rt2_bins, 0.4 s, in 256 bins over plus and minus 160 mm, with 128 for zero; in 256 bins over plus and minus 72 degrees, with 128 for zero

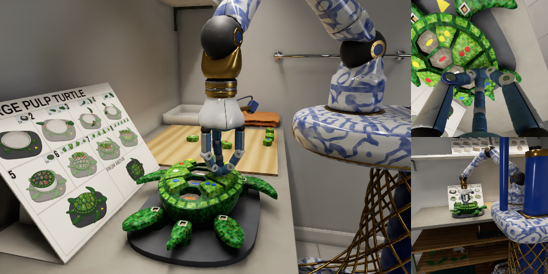R 392 370 921, 0 -1 -100, -38 92 -1, 0, tips 0 -6 145, 5 3 146, -5 3 146. Base. Camera 301 887 1149, 22 -93 -29, -97 -23 -1

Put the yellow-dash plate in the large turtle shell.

0 128 128 131 128 128 128 186 128 128 128 128 128 128 128 128 128 128 128 128
